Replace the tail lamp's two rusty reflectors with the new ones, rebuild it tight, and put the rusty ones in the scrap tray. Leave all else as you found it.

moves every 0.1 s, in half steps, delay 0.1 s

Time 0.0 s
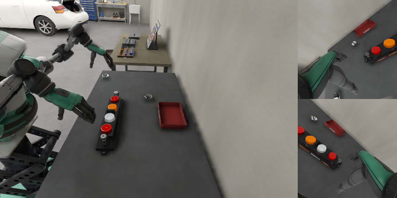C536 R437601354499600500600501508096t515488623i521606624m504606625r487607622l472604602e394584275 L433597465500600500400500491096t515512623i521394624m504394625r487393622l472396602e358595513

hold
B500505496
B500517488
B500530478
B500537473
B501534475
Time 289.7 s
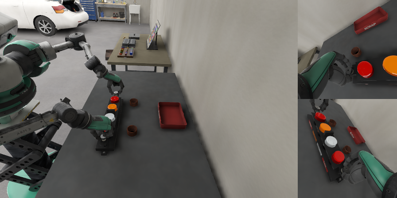C536 R457630357500600500588500548021t515528624i524564625m506564626r490540566l479539560e379573284 L457629444500600499417500444024t515473624i524434625m506434625r490459566l479461560e394574503

R500498502502594500500t504527490i498487496m499487494l501500497 L498500500502504502500t500496500i500505500m500505500
R500498502500594498500r500500497e546478538 L500502502500552502500t501495499i499502499m500502499l500500499
R500496502500594498500t505526491i498487496m500487495r500500497l501501498 L500500502500580502500t501488496i499504498m500505497r500500497l500500497
R502496502500594500500t507526490m500487494l501500498e561476561 L498500502500592500500t501480493i498508497m500507496
R502498500500582500500r500500497l500500498 L498500500500592500500t500477492i499510497m499509496r500500497l501500497
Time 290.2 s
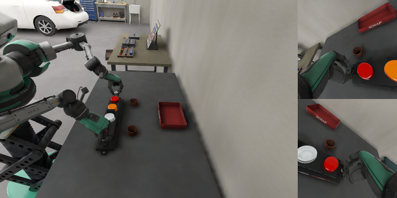C536 R457630357501600501595500470016t511532624i524562625m506562625r490540561l479540556e390568293 L457629444499600500406500467018t518470624i524437625m506437625r490459565l479461558e387575510

R500498500498548500500t509526490m499486494l500500498 L500500502498594500500t498476491i498511497m499510496r500500497l501499497
L500498500498594500500t497476491i498512496m500511496e454510534
Rt511525490i497490496r500501497l500501498e504496504 L500498498498594500500t496476490m501509496r500500497l500500498
Rt512524491l500501498 L500498498498580498500t494477490i498514495r500500497l500500498
L500498498498548498500
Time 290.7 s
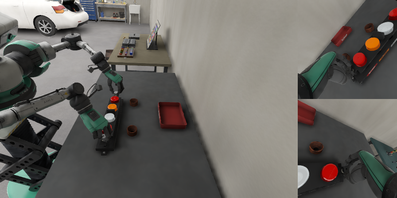C536 R457630357501600500583499444015t510532623i524561625m507563625r490540558l478541553e394567298 L456629444499600500411499545015t521468624i523437625m506438624r490460561l479460554e377578518

Lt492480492i499509497m500509496r500499497l500499498
Rt512524491r500501499l500501499 Lt491478491i499510497m500510496l500499498
Lr500499498
Rt509521493i498489497m499491496 Lt490477491m500511496r500499498l500499499
R502498504502496500500t503509498i499495499m500497499 Li499509497
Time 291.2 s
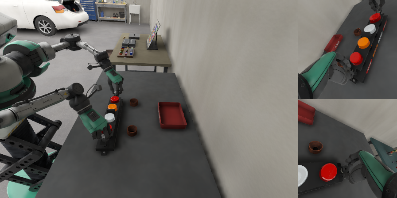C536 R457630357501600500583499444015t513531624i523563625m506559624r490542556l478542551e394567298 L456629444500600500418500557014t521467623i523439624m506437624r490459557l478459551e377579518

R502498504502488500500t499500500i501500500m500501500r500499501l500499501
R502498504500460500500t499499500i500501500m501502500
R502498504500430500500t500499500i500502500m500502500e458512452 Lt489477490i499508497r500499500
R500498502500412500500t500498500i499502500m500502500
R500500500500408500500t500496500i500504500m500504500e446518447
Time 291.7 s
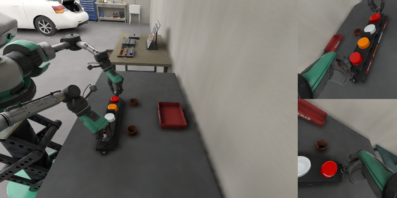C536 R457630357500600500597500474021t512528624i524565625m506563625r490541557l478541552e386569290 L456629444500600500418500557014t520468624i524439624m506437625r490458556l478458551e377578518

R500500500500406500500t502494500i500505500m500508500r500500503l500500502
R500500502500406500500t503503500i500498500m500502500r500500509l501498508 Lt488477490
R500500500500406500500t503507500i500495500m500501500l501498507
R500500500500410500500t501506500m500500501
R502500500502442500500m501500500e496504496
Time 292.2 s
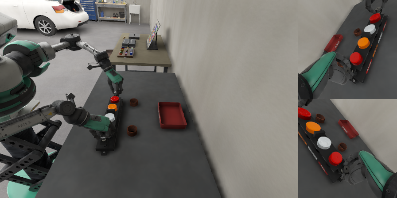C536 R457630357500600499585500553022t515529624i523565626m506568625r490540565l479539559e378574283 L456629443500600500417500556014t518468624i524440624m506436625r490457556l478458551e377579518

R502500502502484500500t501508498i500496499m500496499r500500499l500500499
R500500502500534500500t502519494i499492497m499490496r500500497l501500497 Lt489477490i499506498m500512495
R500500500500570500500t502520493i499491497
R502500502500588500500t503521493i498490497m500493497r500500497l501501497
R502500500500594500500t505521493i498490497m500492497r500500497l501500497
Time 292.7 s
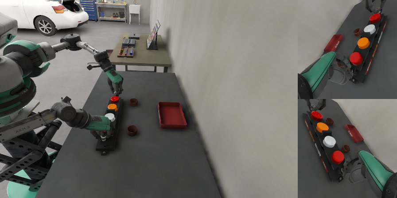C536 R456630357500600500591500541017t512532624i524563625m506564624r490540563l479539557e379572284 L456629443500600500417500556014t518467624i524440624m506436625r490457556l478458551e377579518

R504500500500594500500t508523491i497488495m500491496l500500498e542476536
R502500502500594500500t509524490i497487495r500500497l500500498
R502498502500594500500t510524490l500500498
R502498500500592500500t511524491r499500497l500501498e557478563
R502498502500566500500
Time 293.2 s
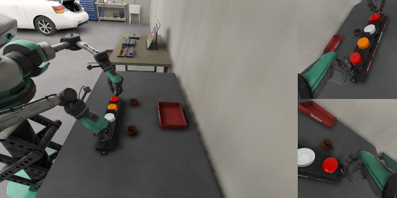C536 R456630357500600501593500462014t508534623i524563625m506562623r491540559l479539553e391567295 L456629443500600500417500556015t518468624i524440624m507436625r490457556l478458551e377579518

R502498504498532500500t514523491i498486495m500494498r500501498l500501499
R504498506t515523491m500497500l500501499
hold
Rt516522491i497485495r500501499l500501499 Lt490478490i500502499m499514494
R506498506500496500500t510514495i498491497m500499499 L510500508500498500500t494486495m499509497
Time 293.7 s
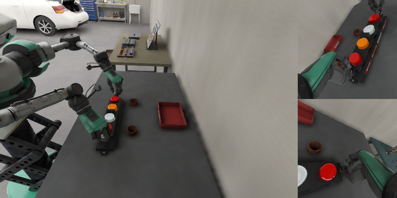C536 R456630356501600500582499443011t509535623i524563625m506559623r490541557l478541552e393566298 L455629443500600500418500557013t515467623i523443623m507435625r490457556l478458551e377579518

R506498506500490500500t501502500i500498500m500500499r500499500l500499500 L510498508500490500500t499498499i500499500m500502499
R506498506500474502500t500499500i500501500m500501500r500499501l500499501 L508500508500474500500t500501500m500499500
R504498506500446502500t500499500i500502500m500502500 L506500508502444500500t500501500i500498501m500498500
R502500506500420502500t501499499m500502500e452512452 L504500506502420500500t499501500i500498500m500498500
R500500504500406500500t502500500i500503500m500502500 L502500504502408500500t499501500i500499500m500497500
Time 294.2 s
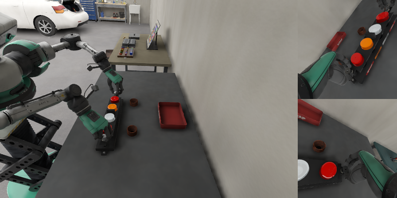C536 R457630357500600500591500459016t506531623i524564625m506561623r491541557l478540552e390567294 L456629444500600499409500541019t517470624i524440624m507434625r490457556l478458551e378578517

R500500502498406500500t504494500i500505500m500506501r500500502l501500502 L500500502502406500500t499505500i499495500m500496500r500501502l500501502e548484464
R498498500500406500500t507493501i500504500m501509502l500500503 L500500500502406500500t499506500i499493501m499497500r500503504l501503503
R500500500500408500500t507499501i500496500m501505502r500500508l501499507 L500500500502408500500t499500500i499497501m499506500r500502510l501502508e561480443
R500500498500410500500t505499501i500496500m500503501 L500500500500410500500t499500500i500498501m499505500
R500498498500424498500t502500501m500501501 L500498500500422500500t500499500i500499500m500506500
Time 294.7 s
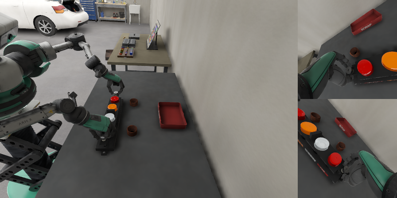C536 R457630358500600499589500546028t514525624i524567625m507570625r491540563l479540557e379573283 L457629444500600500411500455027t515475624i524432625m506433626r490460563l479461557e392574505

R500500498502460500500i500496500 L500500498502460500500t500498500i500501500m500501500r500500501
R500500500502502500500 L500500498502504500500t501487497i499507498m500505497r500500498l500500499
R498500502500542500500i500496500 L498500502500544500500t502477493i499512497m499510495r500500497l500500497e475498527
R496498502500568500500t501509498i499498499m500495498e504482506 L498500502500566502500t503474490i499513496m499512494r500500497
R498498500500578500500t502520495i498494498m499490497r499500497l500500498 L498498502500578500500i499509497r500500497l501499497
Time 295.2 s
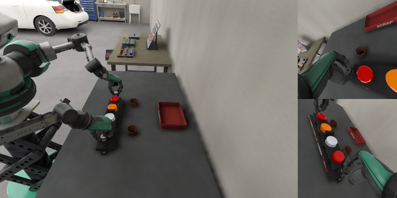C536 R457630357501600500586499552027t515525625i524563625m506571626r491541566l479539559e378573283 L457629444500600500414500448017t516470623i523437624m506437624r490460564l479461557e391574506

R500500500500578500500t503528490i498489496m499487495 L500498502498580500500t500476491i498510497m500512495r500500497
R502500500502580500500i498488495l501500497e533476530 L500498500498580500500m500511496r500500497l501499498
R504498500500580500500t504524491i498486495m500491497r500500497 L502498498498580500500t495478492i498512496r500500497l500500498
R504498498500580500500m500490497l501501498 L500498496498580500500i499513496m500509497l500500498e461506528
R502498496500570500500t509524491r500500497l500500498 L500498498498570498500t491479492r500499497l500500498
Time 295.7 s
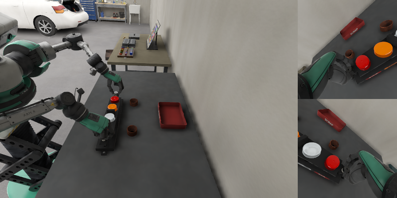C536 R457630358500600500599500486015t509532623i524560624m506565624r490540562l479539556e387567291 L456629444500600500401500514014t523467623i523436625m505440624r491460560l479460554e380577516

R502498496500544500500t512524491i497490497r500500497l500500498 L500498498500544498500
Lt489479491m501509495l500499498
Rt515524491i496489496m500490496r500501497l500501498 Li499510497m501510495r499499499
Lt488479491r499499499
Rt512523491m500494497 Lt494482493i499508497
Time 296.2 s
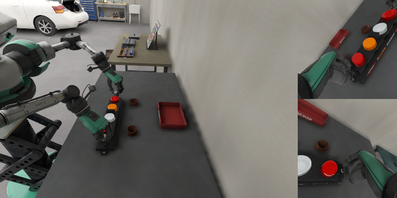C536 R457630357501600500592499461015t510532623i524562625m506562623r490541558l478540553e390566294 L456629444500600500408500539013t521467623i524439624m505438625r490458557l479459551e378578517

Rt505511497i499494498m499497499r500499500 Lt495491497i499503499m500505498
Rt499500500i501500500m499500500r500499501l500499501 Lt501500500i499499500m500501500r501501501
Rt500499500i501501500m500501500 Lt500501500i500498500m500499500
Rt500499500i500502500m500502500 Lt500502500i500498500m500498500
Rt501499500i500503500m500503500 Lt498502500i500498500m500498500
Rt501497500i500504500m500504500 Lt498503500i500497500m500497500
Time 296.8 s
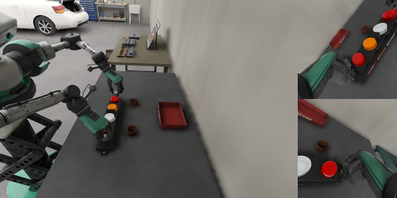C536 R457630357501600500592499461020t508529623i524564625m506563624r490540558l478540553e390566294 L457629444500600500408500539019t523470623i524436624m505436625r491459557l479459551e378577517

Rt502497500
Rm501500500 Li500499500
Rt502498500i500502500m500500501r500500502l501500502 Lt498501500m500498500r500500502l500501502
Rt503499501m500501501r500500504 L500498498t496502501i500499501m501498500l500501503
R498492500t504499501i499501500m500502501r500499504 L500492498t495503501i500498501r499499505l500501503
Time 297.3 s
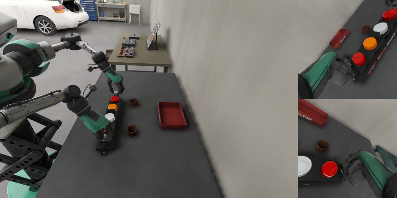C536 R457630357500600500592500461027t510526623i524568625m506566624r490540559l478540554e390566295 L457629444500600500408500539024t521472623i524434624m505433625r491459558l478459552e378577517

R500480500t504498501i499502500m500503501r500500502l500500502 L500484500t496503501i500497501m501498500r499500504l500501505
R510466508500498500500t502493500i499507500m500508500r500500502 L506472500t497508500i500492500m501493500
R523458519500496498500t501488500i500512500m500513500r500500502l500500502 L514462499500498500500t498513500i500487500m501487500r500500502l500501504
R538466536500486496500t501485500i500515500m500516500r500500502l500500502 L534466496498494498500t499516500i500484500m500484500r500500502
R554484545498476494500r500500502 L552480496498488494500m500489500r500500502
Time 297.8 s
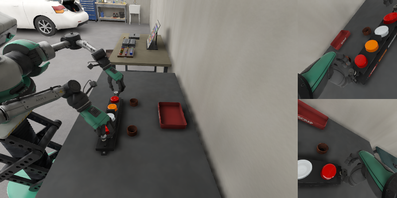C536 R460623360501600500593499463046t514517624i524577625m506577625r490540564l478540557e392563297 L458623444500600500408500538046t515483624i524423625m506422625r490459563l478461558e380576516

R562496551498470494500l500500502 L564492495498486494500l501500501
R564500553498468494500 L568496495498484492500r500501501
R562498553500468492500 L568500493498484492500r500501501e538490468
R560500553500466492500e526504535 L566502493498484492500
R558508549500466492500 L558510495498484492500
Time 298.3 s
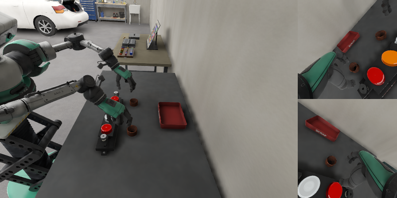C536 R476622373506600500599494489063t515508624i524585625m506586625r490540565l478540559e399565306 L475621442506600498404506526063t515492624i524414625m506414625r490460566l479461559e389574508

R552518544500468490500 L548524496498484492500
R537530532500472492500 L530534497498486492500
R517534515500476492500 L512530499498490494500
R504526504500484494500 L500518498500494496500
L498506500500496498500
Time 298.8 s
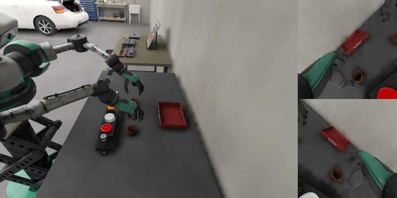C536 R485628381512599502598488514063t515508624i524585625m506586625r490540565l478540559e403570310 L484627442511599498402511515063t515492624i524414625m506414625r490460566l479461560e393577505

hold
R500500500500500500500
hold
hold
hold
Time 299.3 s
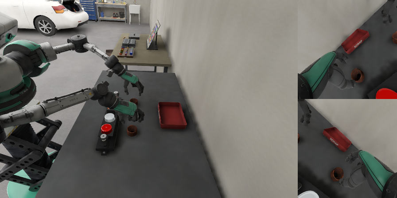C536 R485629381512599502598487515063t515508624i524585625m506586625r490540565l478540559e403570310 L484628442512599498402512513063t515492624i524414625m506414625r490460566l479461560e393577505

R500512500 L498514500
R500530500 L498532500
R500552500e506516504 L498552502
R500562500 L498560500
R500558500 L498558500
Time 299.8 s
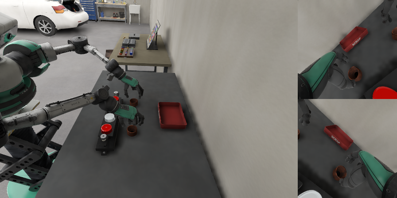C536 R485638381512599502598488515063t515508624i524585625m506586625r490540565l478540559e404573310 L484637442512599498402512513063t515492624i524414625m506414625r490460566l479461560e393580505

R498544500t500504500i500497500m500497500 L498544500t500497500i500503500m500503500
R500526498t500510500i500491500m500492500 L498526500t500491500i500508500m500508500
R498516498t500512500i500488500m500488500 L498514500t500488500i500512500m500512500
R500506500t500503500i500499500m500499500 L500504500t500497500i500501500m500501500
R498498500t500511498i500496499m500497499r500501499l501500499 L500498500t501489498i499504499m500504499r500499498l500500499
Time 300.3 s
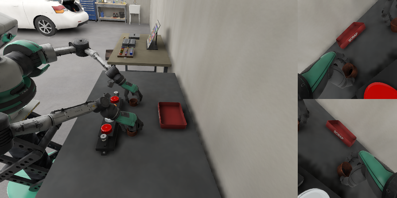C536 R485645380513599502598487515048t515515625i524578625m506578625r490540565l478540559e405576311 L484643442512599498402512513048t515485625i524422626m506422625r490460566l479461560e394583505

R500476500t501522496i499491499m500492498r500500497l501500497 L500476500t501478496i499509499m500508498r500500497l500500497e498484502
R500448500t502527494i499486498m500487497 L500448500t502472494i499514498m500514497l501500497e496476504
R498412500r500500497e490458494 L500412500t502475494i499514498m500514496r500500497e494462502
R496394500t503528493i498483497m500485496r500500497l500500498e486454493 L498396500t502472493i498517497m500516496r500500497l501499497
R498398502l501500498e486456495 L500398500i498516497
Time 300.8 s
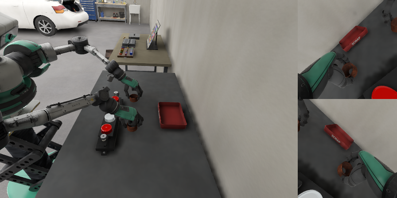C536 R485630381513599502598487515045t515518624i524578625m506578625r490540562l479540556e403570310 L484629442512599498402512513044t515482624i524423625m506423625r490460562l479461556e393577505

R498428500r500500497l501501498e492470500 L498426500r500500497l500500498
R500460500t503529492r500500497l500501498 L502460500r500499497l500500498
hold
Ri498485497r500501498l500500498 L500498500
Lr499499498l500499498
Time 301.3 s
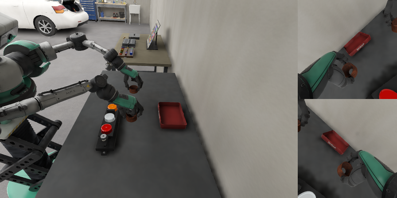C536 R485620381512599502598487515044t515518624i524577625m506577625r491540558l479541553e401566309 L484619442512599498402512514044t515483624i524423625m506423625r490459558l479460553e392573505

Rl500501498 L498498500
Rr499501499 B502501500
Lr500498499l500499499 B508504500
R502500500 B516508500
Rr500502499 B524512500
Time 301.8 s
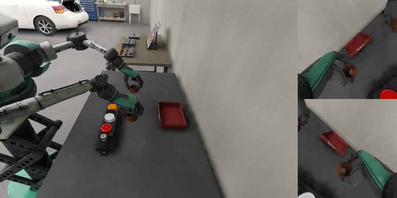C536 R487620382513599502598487515044t515518624i524577625m506577625r490541557l478542551e404566311 L486618443512599498402512514044t515483624i524423625m506423625r490457556l478459551e395573506

B530515500
B533517500
B532517500
B529515500
B523512500
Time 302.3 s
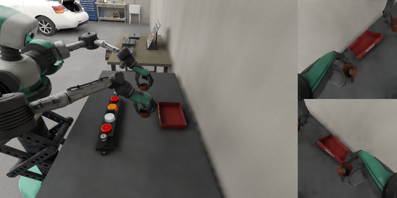C536 R504620390512599502598488515044t515518624i524577625m506577625r490543556l478542551e420566319 L502619452512599498402512513044t515483624i524423625m506423625r490457556l478458551e410573515

B516508500
B508503500
hold
hold
hold
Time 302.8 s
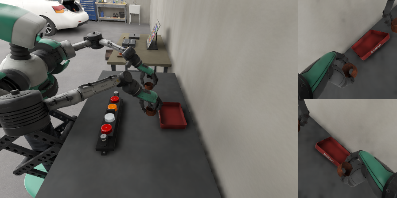C536 R508620392512599502598487515044t515518624i524577625m506577625r490543556l478542551e424566321 L506619453512599498402512513044t515483624i524423625m506423625r490457556l478458551e415573516

hold
hold
hold
hold
hold
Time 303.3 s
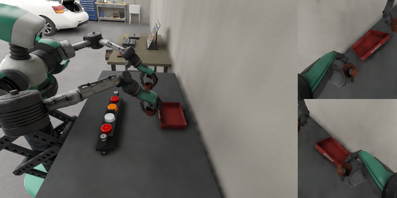C536 R508620392512599502598487515044t515518624i524577625m506577625r490543556l478542551e424566321 L506619453512599498402512513044t515483624i524423625m506423625r490457556l478458551e415573517

R520504507500496500500 L517498519500506500500
R545512514500494500500 L536498540500512500500
R573522525500492500500 L548500552500514500500
R591526532500492500500 L546500548500514500500
R598526535500492500500 L529498529
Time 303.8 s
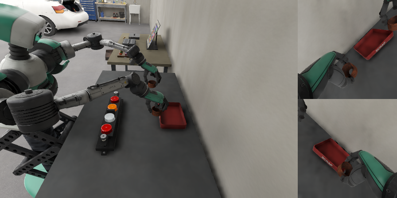C536 R521624396512599502597488520044t515518624i524577625m506577625r490543556l478542551e430570331 L514619462511599497403512522044t515483624i524423625m506423625r490457556l478458551e415575516

R597526533500492498500e537542604
R581522526500492498500e525538599 L500498500
R561514519500494498500 L498498500
R533506512
R512502505
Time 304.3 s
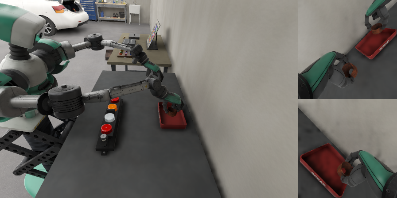C536 R539629402511599503596489526044t515518624i524577625m506577625r490543556l478542551e436580353 L516619463511599497403512523044t515483624i524423625m506423625r490457556l478458551e415576516

hold
R500498498502500498500
hold
hold
hold
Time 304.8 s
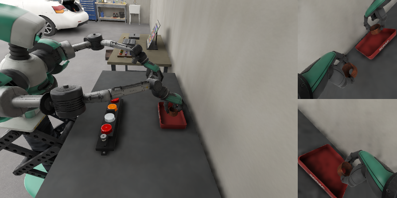C536 R539629402512599504596488525044t515518624i524577625m506577625r490543556l478542551e436580353 L516619463511599497403512523044t515483624i524423625m506423625r490457556l478458551e415576516

hold
R494516502
R492536504
R494560504
R498568502
R500560500
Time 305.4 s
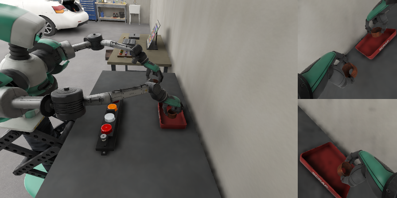C536 R538638403512599503596488525044t515518624i524577625m506577625r490543556l478542551e436584352 L516619463511599497403512523044t515483624i524423625m506423625r490457556l478458551e415576516

R500538500
R500516500
hold
R498504500t504529492i498484497m500487497
hold
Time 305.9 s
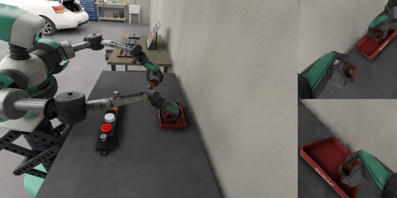C536 R538644403512599504596487525044t515518624i524577625m506578625r490543556l478542551e436587353 L516618463512599497403512523044t515483624i524423625m506423625r490457556l478458551e415576516

hold
Rt502515498i499492499m500493499
Rt499500500i500499500m500499500
Rt500499500i500501500m500501500
Rt500499500i500501500m500501500
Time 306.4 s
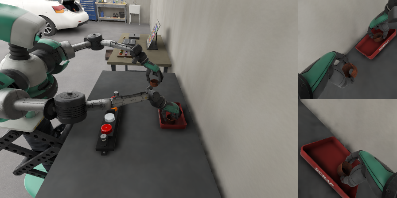C536 R538644403512599504596488525048t515516625i524579625m506579625r490543556l478542551e436587353 L516619463511599497403512523044t515483624i524423625m506423625r490457556l478458551e415576516

Rt500499500i500502500m500502500
Rt500498500i500503500m500503500
Rt500494500i500504500m500505500r500499504l500499501
Rt500495500m500503500l501498505
Rt500497500i499500500m500500499r500498507l500499504
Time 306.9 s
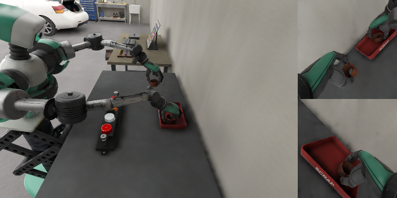C536 R538645403512599503596488525057t515511625i524583625m506584625r490542559l478540553e436587353 L516619463511599497403512523044t515483624i524423625m506423625r490457556l478458551e415576516

Rm500498500l500499503
R500490500t500501500r500500503l500500502
R500472500i500499500r500500502
R498446498r500500502l500500502
R494420494e499454484
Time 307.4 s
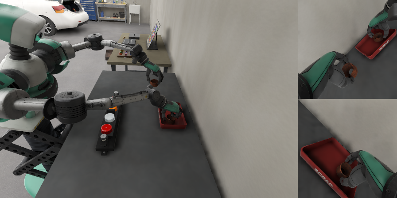C536 R538640403512599503596487525055t515512625i523582625m506582625r490541564l478540557e436585352 L516619463511599497403512523044t515483624i524423625m506423625r490457556l478458551e415576516

R487412477r500500502l500500502 L504500490
R474420453r500499501 L513504473
R461444430500500500500l501500501 L526510449500502500500
R454462414 L539516428e545502442
R450476408l501499501 L546520414e549500426
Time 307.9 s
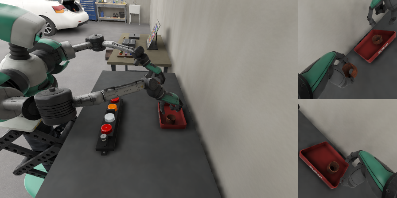C536 R531623390513599503596487525055t515512625i523582625m506582625r490540566l479540559e432574334 L521621455511599497404511524044t515483624i524423625m506423625r490457556l478458551e421576509

R450480406 L548520410e552504414
R448480407 L550518410500500498500e546510408
R448482409 L550520410e543516400
R454482420 L548526412e535520396
R465486434 L544536418
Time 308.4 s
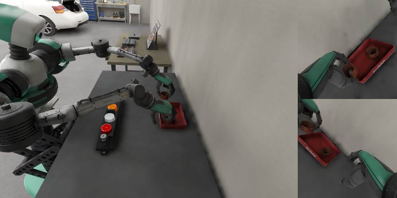C536 R519618368513599503596487525055t515512625i523582625m506582625r490540566l479539560e419571311 L533626432511599497404511524044t515483624i524423625m506423625r490457556l478458551e433579485

R478490459 L533554439
R489496481 L518572467
L506572492
L502554502t502471492m499514497
L500528502
